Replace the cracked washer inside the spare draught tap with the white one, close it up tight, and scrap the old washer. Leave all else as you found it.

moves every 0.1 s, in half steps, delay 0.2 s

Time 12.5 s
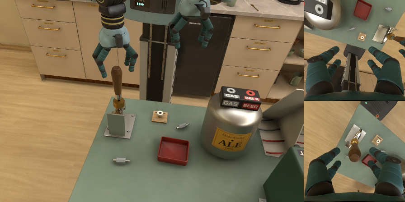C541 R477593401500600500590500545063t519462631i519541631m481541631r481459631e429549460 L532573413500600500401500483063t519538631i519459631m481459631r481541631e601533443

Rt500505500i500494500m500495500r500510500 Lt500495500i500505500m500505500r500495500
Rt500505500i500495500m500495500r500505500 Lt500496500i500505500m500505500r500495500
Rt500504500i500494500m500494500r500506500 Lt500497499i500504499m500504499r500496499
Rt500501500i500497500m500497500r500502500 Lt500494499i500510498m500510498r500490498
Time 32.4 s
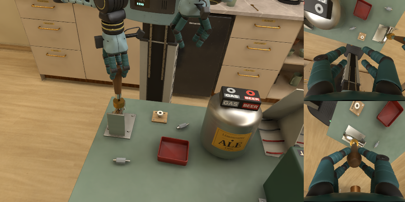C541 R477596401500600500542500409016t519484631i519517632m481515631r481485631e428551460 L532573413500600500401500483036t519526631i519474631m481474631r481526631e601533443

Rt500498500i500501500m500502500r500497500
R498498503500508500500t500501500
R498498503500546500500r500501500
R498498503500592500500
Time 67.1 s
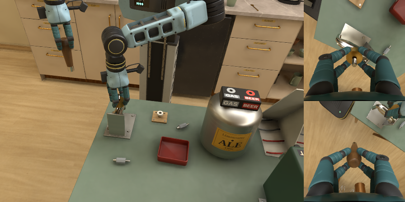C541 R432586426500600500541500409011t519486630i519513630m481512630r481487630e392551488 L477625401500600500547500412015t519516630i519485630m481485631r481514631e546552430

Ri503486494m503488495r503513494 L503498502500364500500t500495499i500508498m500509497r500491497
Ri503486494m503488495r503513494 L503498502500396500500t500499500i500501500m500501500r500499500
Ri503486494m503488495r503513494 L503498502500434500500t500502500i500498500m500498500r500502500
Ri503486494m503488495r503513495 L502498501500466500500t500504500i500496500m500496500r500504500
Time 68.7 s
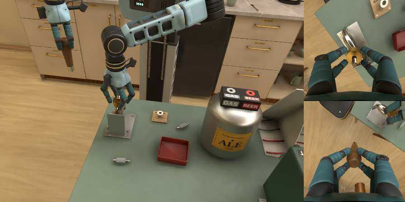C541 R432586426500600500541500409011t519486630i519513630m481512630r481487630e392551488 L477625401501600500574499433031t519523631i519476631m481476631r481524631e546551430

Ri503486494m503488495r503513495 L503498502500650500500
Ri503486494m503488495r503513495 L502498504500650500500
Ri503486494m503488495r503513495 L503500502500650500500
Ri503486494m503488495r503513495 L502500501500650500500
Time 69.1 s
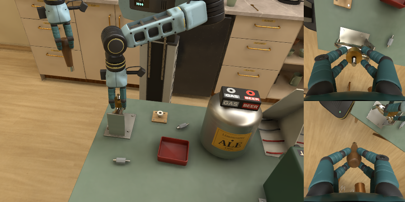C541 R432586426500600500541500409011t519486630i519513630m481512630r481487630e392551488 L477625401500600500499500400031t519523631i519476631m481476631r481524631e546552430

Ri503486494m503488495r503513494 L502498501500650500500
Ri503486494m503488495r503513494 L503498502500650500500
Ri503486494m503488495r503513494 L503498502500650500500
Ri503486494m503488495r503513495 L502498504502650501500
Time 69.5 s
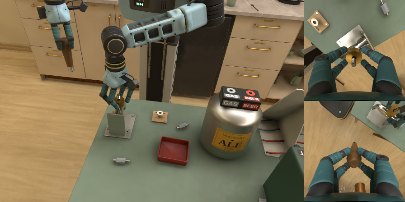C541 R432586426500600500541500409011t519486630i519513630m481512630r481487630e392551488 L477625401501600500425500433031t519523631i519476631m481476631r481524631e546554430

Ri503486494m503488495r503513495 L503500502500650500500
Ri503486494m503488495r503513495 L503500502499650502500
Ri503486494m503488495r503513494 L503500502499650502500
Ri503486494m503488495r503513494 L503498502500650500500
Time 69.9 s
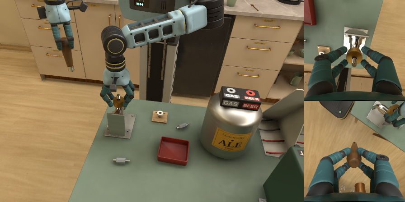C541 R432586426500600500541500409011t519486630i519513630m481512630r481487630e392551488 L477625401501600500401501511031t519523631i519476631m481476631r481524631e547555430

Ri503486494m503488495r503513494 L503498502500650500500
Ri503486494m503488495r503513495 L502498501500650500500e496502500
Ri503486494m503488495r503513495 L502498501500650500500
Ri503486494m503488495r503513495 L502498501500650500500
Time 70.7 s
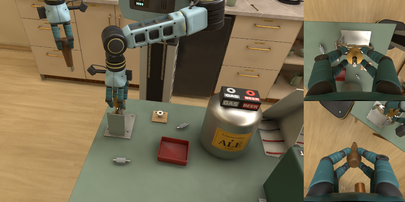C541 R432586426500600500541500409011t519486630i519513630m481512630r481487630e392551488 L477625401500600500521500598031t519523631i519476631m481476631r481524631e547557430

Ri503486494m503488495r503513495 L502498501500586500500t500496500i500504500m500505500
Ri503486494m503488495r503513495 L502498501500548500500t500496500i500504500m500505500r500494500
Ri503486494m503488495r503513495 Lt500496500i500504500m500505500r500494500
Ri503486494m503488495r503513494 L502498501500508500500t500501500i500504500m500505500r500499499
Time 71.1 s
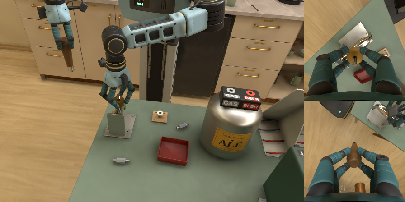C541 R432586426500600500541500409011t519486630i519513630m481512630r481487630e392551488 L477625401500600500575500566023t519519631i519480631m481481631r481519631e548557430

Ri503486494m503488495r503513494 Li500504500m500501500r500500499
Ri503486494m503488495r503513494 Lt500498500i500501500m500503499r500495499
Ri503486494m503488495r503513495 Lt500493498i500506498m500508497r500487496
Ri503486494m503488495r503513495 L503498502500480500500t500489496i500511495m500514494r500481493
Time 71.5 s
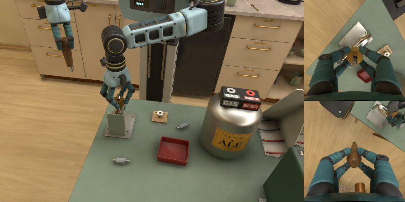C541 R432586426500600500541500409011t519486630i519513630m481512630r481487630e392551488 L477625401500600500579500562020t519519631i519483631m481484631r481519632e547557430

Ri503486494m503488495r503513495 L503498502500436500500t500488496i500514494m500516493r500480492
Ri503486494m503488495r503513494 L502498501500394500500m500515494r500482493
Ri503486494m503488495r503513494 L502498501500366500500t500491497
Ri503486494m503488495r503513494 L502498501500354500500i500514495
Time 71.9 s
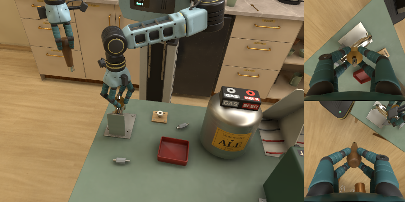C541 R432586426500600500541500409011t519486630i519513630m481512630r481487630e392551488 L477625401500600500566500575015t519516630i519485630m481486630r481516631e547557430

Ri503486494m503488495r503513495 L502498501500350500500t499491497e497492501
Ri503486494m503488495r503513495 L501498503499350502500
Ri503486494m503488495r503513495 L501498503499350502500
Ri503486494m503488495r503513494 L502498501499350502500
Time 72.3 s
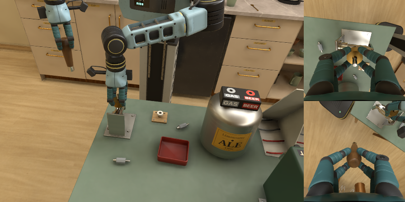C541 R432586426500600500541500409011t519486630i519513630m481512630r481487630e392551488 L477625401500600500492500600014t519515630i519485630m481486630r481516631e547557430

Ri503486494m503488495r503513494 L502498501500350500500
Ri503486494m503488495r503513494 L500498500500350500500
Ri503486494m503488495r503513495 L500498500500350500500
Ri503486494m503488495r503513495 L500498500500350500500
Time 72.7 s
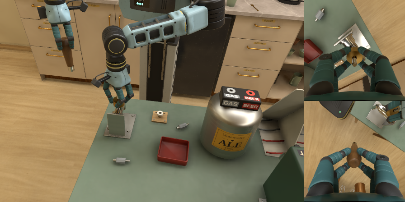C541 R432586426500600500541500409011t519486630i519513630m481512630r481487630e392551488 L477625401500600500421500561014t519515630i519485630m481486631r481515631e547556430

Ri503486494m503488495r503513495 L500498500500350500500
Ri503486494m503488495r503513495 L500498500500348500500
Ri503486494m503488495r503513494 L502500501500348500500e496490502
Ri503486494m503488495r503513494 L502500501500348500500
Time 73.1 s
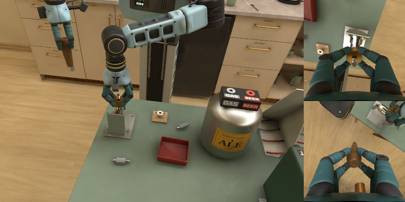C541 R432586426500600500541500409011t519486630i519513630m481512630r481487630e392551488 L477625401500600500401500483014t519515630i519484631m481485631r481515631e547555430

Ri503486494m503488495r503513494 L502500501500350500500
Ri503486494m503488495r503513495 L502500501500350500500
Ri503486494m503488495r503513495 L502500501500350500500
Ri503486494m503488495r503513495 L502500501500350500500
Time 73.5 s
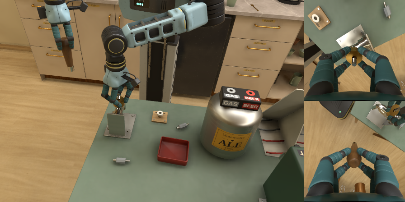C541 R432586426500600500541500409011t519486630i519513630m481512630r481487630e392551488 L477625401500600500447500415014t519515630i519484631m481485631r481515631e547554430

Ri503486494m503488495r503513494 L502500501500350500500
Ri503486494m503488495r503513494 L502500501500350500500
Ri503486494m503488495r503513494 L502500501500350500500
Ri503486494m503488495r503513495 L502500501500350500500
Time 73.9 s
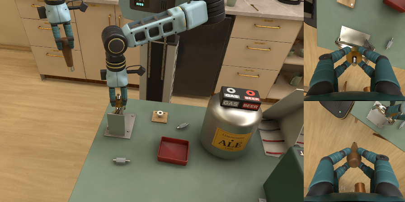C541 R432586426500600500541500409011t519486630i519513630m481512630r481487630e392551488 L477625401500600500528500404014t519515630i519484631m481485631r481515631e546552430

Ri503486494m503488495r503513495 L502500501500350500500
Ri503486494m503488495r503513495 L502496501500364500500
Ri503486494m503488494r503513494 L502492501500396500500i500515494r500484494e495486504
Ri503486494m503488495r503513494 L502488501500432500500
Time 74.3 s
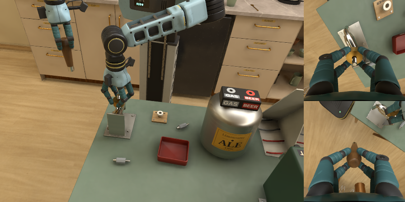C541 R432586426500600500541500409011t519486630i519513630m481512630r481487630e392551488 L477625401500600500590500456014t519515630i519484631m481486631r481515631e546551430

Ri503486494m503488495r503513494
Ri503486494m503488495r503513495
Ri503486494m503488495r503513495
Ri503486494m503488495r503513495
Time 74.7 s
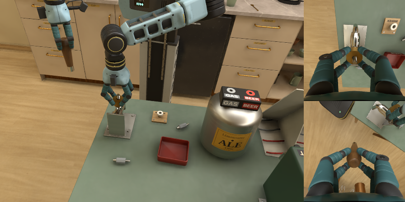C541 R432586426500600500541500409011t519486630i519513630m481512630r481487630e392551488 L477623401500600500600500492014t519515630i519484631m481486631r481515631e545549431

Ri503486494m503488495r503513494
Ri503486494m503488495r503513494 L503494502
Ri503486494m503488495r503513494 L503480502
Ri503486494m503488495r503513495 L503460502
Ri503486494m503488495r503513495 L503446502
Ri503486494m503488495r503513495 L502436504
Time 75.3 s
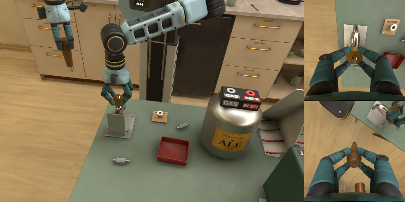C541 R432586425500600500541500409011t519486630i519513630m481512630r481487630e392551488 L477623401500600500600500493014t519515630i519484631m481486631r481515631e545548431

Ri503486494m503488495r503513495 L506434506
Ri503486494m503488495r503513494 L511438513500502500500
Ri503486494m503488495r503513494 L525466532500506500500
Ri503486494m503488495r503513494 L541502555500514500500
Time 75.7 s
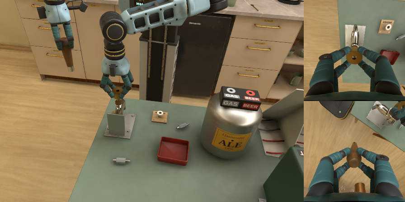C541 R432586426500600500541500409011t519486630i519513630m481512630r481487630e392551488 L477614401500600500600500493014t519515630i519484631m481486631r481515631e547544431

Ri503486494m503488495r503513495 L555536575500518500500
Ri503486494m503488495r503513495 L564556588500522500500
Ri503486494m503488495r503513495 L568568595503524499500
Ri503486494m503488494r503513494 L567576597503526499500
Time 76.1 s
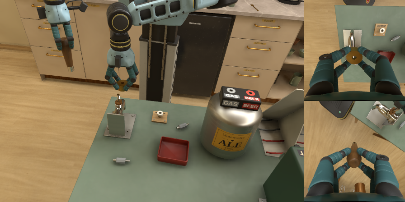C541 R432586426501600500541500409011t519486630i519513630m481512630r481487630e392551488 L482612408500600499599500487014t519515630i519484631m481486631r481515631e554540430

Ri503486494m503488495r503513494 L561586589503526499500
Ri503486494m503488495r503513494 L550596575503524499500
Ri503486494m503488495r503513495 L538602553503522499500
Ri503486494m503488495r503513495 L524606533503520499500t499492497i501515493r501484493
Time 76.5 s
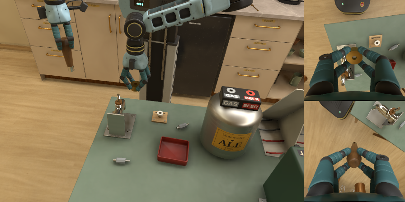C541 R432586426500600500541500409011t519486630i519513630m481512630r481487630e392551488 L492624422500600499597500474014t519515630i519484631m481486631r481515631e563542429

Ri503486494m503488495r503513495 L512598519502518501500e483548494
Ri503486494m503488495r503513494 L505588510500516500500e474542496
Ri503486494m503488495r503513494 L504568505500512500500
Ri503486494m503488495r503513494 L502550504500508500500
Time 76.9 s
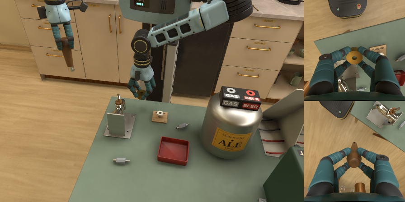C541 R432586425500600500541500409011t519486630i519513630m481512630r481487630e392551488 L496640429500600500593500463014t519515630i519485630m481486631r481515631e564549428

Ri503486494m503488495r503513495 L503536502
Ri503486494m503488495r503513495 L502530501499502502500t500494498i501512495m501512495r501487495
Ri503486494m503488495r503513495 L502520501t500498499i500505498m500505498r500495498
Ri503486495m503488495r503513495 Lt500501500i500499500m500499500r500501500
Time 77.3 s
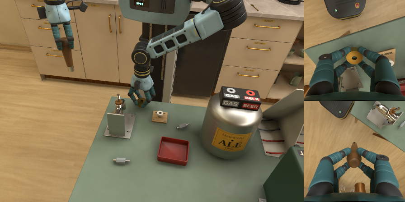C541 R432586426500600500541500409011t519486630i519513630m481512630r481487630e392551488 L496650430501600501591500458014t519515630i519485630m481486631r481515631e561554428

Ri503486494m503488495r503513494 Lt500503500i500497500m500497500r500503500
Ri503486494m503488495r503513494 Lt500504500i500495500m500495500r500504500
Ri503486494m503488495r504513495 Lt500510500i500489500m500488500r500511499
Ri503486494m503488495r504513495 Lt499511500m500489500r500511499
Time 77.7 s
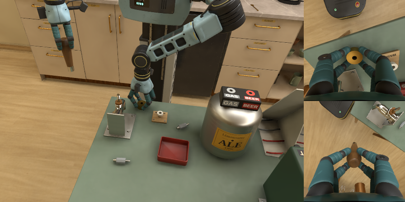C541 R432586426500600500541500409011t519486630i519513630m481512630r481487630e392551488 L496653429500600500590500457018t519517631i519483630m481484631r481517632e560555428

Ri503486494m503488495r504513495 Lt500506501i500495501m500493500r500506500
Ri503486494m503488495r504513495 Lm500498500
Ri503486494m504488495r504513495 Lt500499500
Ri503486494m504488495r504513495
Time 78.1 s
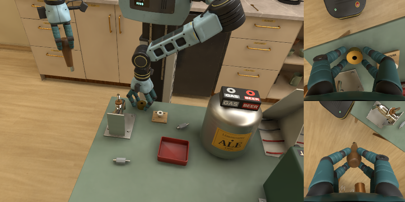C541 R432586426500600500541500409011t519486630i519513630m481512630r481487630e392551488 L496653430500600500590500457038t519528631i519473631m481473631r481527631e560555428

Ri503486494m504488495r504513495
Ri504486494m504488495r504513495
Ri504486494m504488495r504513495
Ri504486494m504488495r504513495
Ri504486494m504488495r504513494 L502490501t500498500i500504499m500503499r500496499
Ri504486494m504488495r504513494 L502470501t500495499i500509498m500509498r500491498
Ri504486494m504488495r504513494 L502446501t500499500i500504499m500503500r500496499
Ri504486494m504488495r504513495 L501428498i500498501m500499501r500502501
Ri504486494m504488495r504513495 L495414492500496500500i500495501r500504501
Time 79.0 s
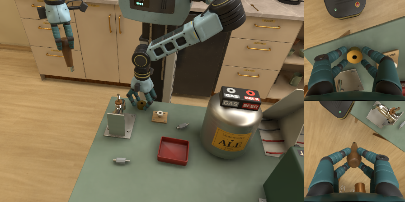C541 R432586426500600500541500409011t519486630i519513630m481512630r481487630e392551488 L496651430500600500590500457032t519525631i519477631m481476630r481524631e561555428

Ri504486494m504488495r504513495 L489402479500488500500
Ri504486494m504488495r504513495 L480394467500482500500i500498500
Ri504486494m504488495r504513495 L472390453500476500500m500499500
Ri504486494m504488495r504513495 L464390443501474498500
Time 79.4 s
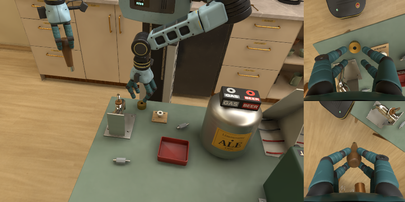C541 R432586426500600500541500409011t519486630i519513630m481512630r481487630e392551488 L496639428500600500591500459034t519525631i519475631m481476631r481525631e564548428

Ri504486494m504488495r504513494 L460390436500474500500
Ri504486494m504488495r504513494 L457398429500474500500
Ri504486494m504488495r504513494 L453412420500474500500
Ri504486494m504488495r504513495 L448430412500476500500
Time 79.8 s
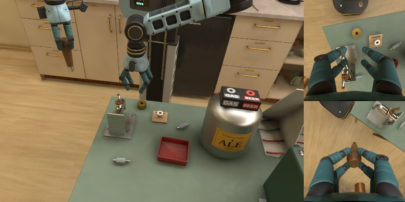C541 R432586426500600500541500409011t519486630i519513630m481512630r481487630e392551488 L490621419500600500596500472034t519525631i519475631m481475631r481525631e562542429

Ri504486494m504488495r504513495 L445450410499476502500
Ri504486494m504488495r504513495 L449476418499480502500
Ri504486494m504488495r504513495 L461506437497484501500
Ri504486494m504488495r504513495 L476532459497490501500
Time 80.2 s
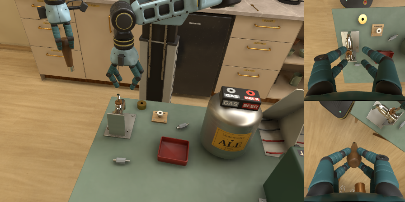C541 R432586426500600500541500409011t519486630i519513630m481512630r481487630e392551488 L482609405500600501599500486034t519525631i519475631m481475631r481525631e553540430

Ri504486494m504488495r504513494 L489550479
Ri504486494m504488495r504513494 L498560492
Ri504486494m504488495r504513494 L503562499
Ri504486494m504488495r504513495 L504562500
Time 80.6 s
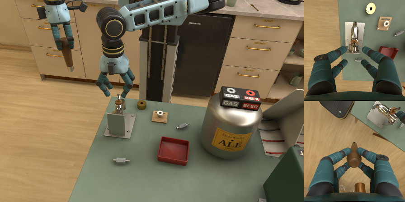C541 R432586426500600500541500409011t519486630i519513630m481512630r481487630e392551488 L477612397500600501600500493034t519525631i519475631m481475631r481525631e544545431

Ri504486494m504488495r504513495 L503558502
Ri504486494m504488495r504513495 L503546502
Ri504486493m504488494r504513494 L503528502
Ri504486493m504488494r504513494 L503512502
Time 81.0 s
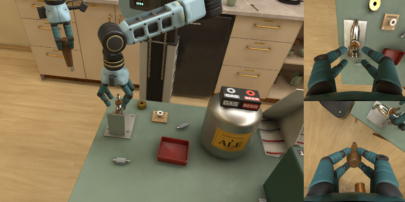C541 R432586426500600500541500409011t519486630i519513630m481512630r481487630e392551488 L477622396500600500600500493034t519525631i519475631m481475631r481525631e543550431

Ri504486494m504488495r504513494
Ri504486494m504488495r504513494
Ri504486494m504488495r504513495
Ri504486494m504488495r504513495 Lt500496500i500505500m500505500r500495500
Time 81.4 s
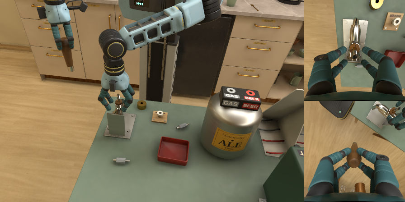C541 R432586426500600500541500409011t519486630i519513630m481512630r481487630e392551488 L477625396500600500600500493034t519525631i519475631m481475631r481525631e543552431

Ri504486494m504488495r504513495
Ri504486494m504488495r504513494 Lt500496500i500505500m500505500r500495500
Ri504486494m504488495r504513494 Lt500496500i500505500m500505500r500495500
Ri504486494m504488495r504513494 Lt500496500i500505500m500505500r500495500
Ri504486494m504488495r504513495 Lt500496500
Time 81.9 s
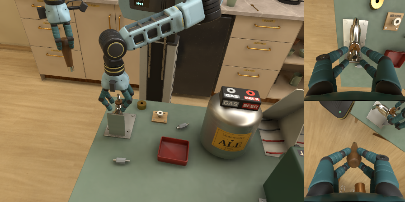C541 R432586426500600500541500409011t519486630i519513630m481512630r481487630e392551488 L477625396500600500600500493026t519521631i519479631m481479631r481521631e543552431

Ri504486494m504488495r504513495 Lt500498499i500505498m500505498r500496498
Ri504486494m504488495r504513495 Lt500495498i500510497m500508497r500492497
Ri504486494m504488495r504513494 L503498502t500494497i500512495m500510496r500491496
Ri504486494m504488495r504513494 L503482502t500493498m500508497r500492497
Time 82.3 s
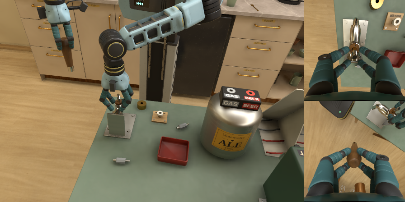C541 R432586426500600500541500409011t519486630i519513630m481512630r481487630e392551488 L477625396500600500600500493021t519518631i519482631m481484631r481516631e543552431

Ri504486494m504488495r504513494 L503462502t500493498i500511496r500494498
Ri504486494m504488495r504513495 L503446502t500492498m500503499
Ri504486494m504488495r504513495 L503436502
Ri504486494m504488495r504513495 L506434501i500512496
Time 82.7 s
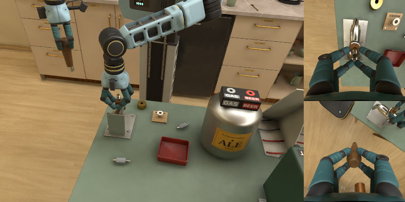C541 R432586426500600500541500409011t519486630i519513630m481512630r481487630e392551488 L477623396500600500600500493019t519518630i519483630m481493627r481507627e543551431

Ri504486494m504488495r504513494 L512436496m500503499
Ri504486494m504488495r504513494 L537458485
Ri504486494m504488495r504513494 L564484471500502500500
Ri504486494m504488495r504513495 L591512457500504500500
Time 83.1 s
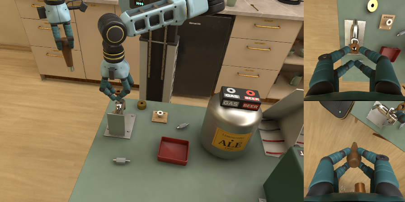C541 R432586426500600500541500409011t519486630i519513630m481512630r481487630e392551488 L477613396500600500600500493018t519518630i519483631m481493627r481507627e545546431

Ri504486494m504488495r504513495 L607530448500506500500
Ri504486494m504488495r504513495 L616542444
Ri504486494m504488495r504513494 L619548443501506498500e567516494
Ri504486494m504488495r504513494 L618548445e563520496
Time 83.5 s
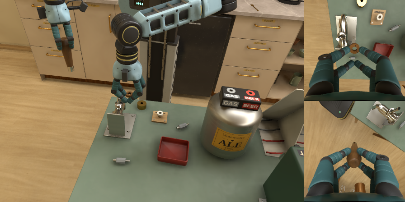C541 R432586426500600500541500409011t519486630i519513630m481512630r481487630e392551488 L489613390500600500600500491018t519518630i519483631m481493627r481507627e554545429

Ri504486494m504488495r504513494 L618548445500506500500e559526496
Ri504486494m504488495r504513495 L619550443e555530498
Ri504486494m504488495r504513495 L616554444500504500500
Ri504486494m504488495r504513495 L601562454500504500500
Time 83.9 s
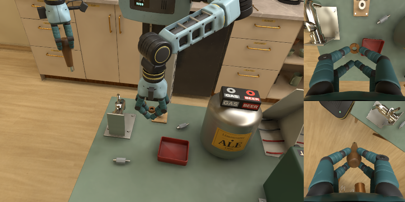C541 R432586426500600500541500409011t519486630i519513630m481512630r481487630e392551488 L507621381500600500599500488018t519518630i519483631m481493627r481507627e566548428

Ri504486494m504488495r504513494 L580570464498504499500
Ri504486494m504488495r504513494 L553572478498504499500
Ri504486494m504488495r504513494 L531564488
Ri504486494m504488495r504513495 L512542496
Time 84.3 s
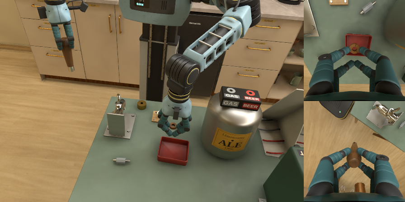C541 R432586425500600500541500409011t519486630i519513630m481512630r481487630e392551488 L524630372499600501599501486018t519518630i519483631m481493627r481507627e573553428

Ri504486494m504488495r504513495
Ri504486494m504488495r504513495
Ri504486494m504488495r504513494
Ri504486494m504488495r504513494
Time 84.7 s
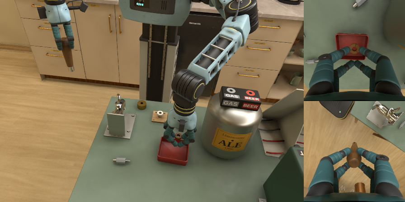C541 R432586425500600500541500409011t519486630i519513630m481512630r481487630e392551488 L528639371500600500599500485018t519518630i519483631m481493627r481507627e572558428

Ri504486494m504488495r504513494
Ri504486494m504488495r504513495
R501498503i504486494m504488495r504513495
Ri504486494m504488495r504513495
Ri504486494m504488495r504513494
Ri504486494m504488495r504513494
Ri504486494m504488495r504513494
Ri504486494m504488495r504513495
Ri504486494m504488495r504513495
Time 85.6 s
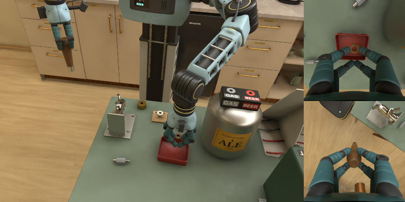C541 R432586426500600500541500409011t519486630i519513630m481512630r481487630e392551488 L528639371500600500599500485018t519518630i519483631m481493627r481507627e572558428

Ri504486494m504488495r504513495
Ri504486494m504488495r504513494 L498508503
Ri504486494m504488495r504513494 L491526506
Ri504486494m504488495r504513494 L487542506
Ri504486494m504488495r504513495 L489550507
Ri504486494m504488495r504513495 L492552505
Ri504486494m504488495r504513495 L497550505
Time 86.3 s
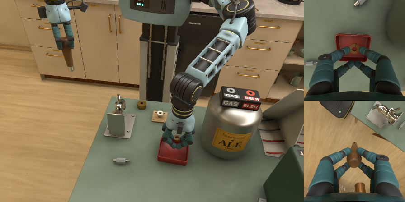C541 R432586426500600500541500409011t519486630i519513630m481512630r481487630e392551488 L527642371500600500599500485018t519518630i519483631m481493627r481507627e571560428

Ri504486494m504488495r504513494 L501540503t500496499i500507498m500501500r500499500
Ri504486494m504488495r504513494 Lt500499500i500501500m500501500r500499500
Ri504486494m504488495r504513494 L501510503t500502500i500498500m500498500r500502500
Ri504486494m504488495r504513495 Lt500504500i500496500m500496500r500504500
